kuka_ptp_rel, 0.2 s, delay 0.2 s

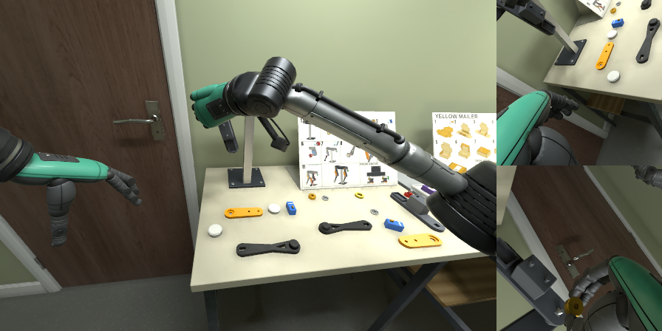R joints 105 35 -68 103 48 -53 -70, 676 -13 315, 100 -2 1, 3 87 -50, 17, tips 15 29 124, 24 61 126, 6 60 125, -10 42 56, -22 42 51. L joints 123 75 -91 122 99 -65 7, 487 196 158, 0 0 -100, -75 67 0, 96, tips 15 12 123, 21 -106 124, 4 -106 125, -13 -107 122, -28 -104 102. Torso joints 143. Base. Camera 213 -15 405, 86 -16 -48, -16 -99 4

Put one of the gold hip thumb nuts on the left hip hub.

R: PTP_REL {A1 0.02, A2 -0.82, A3 -0.18, A4 -2.12, A5 0.42, A6 0.97, A7 -1.20}
R: GRIP(2.7)
L: PTP_REL {A1 -0.02, A2 -0.02, A3 -0.01, A4 -0.05, A5 0.01, A6 0.01, A7 -0.03}
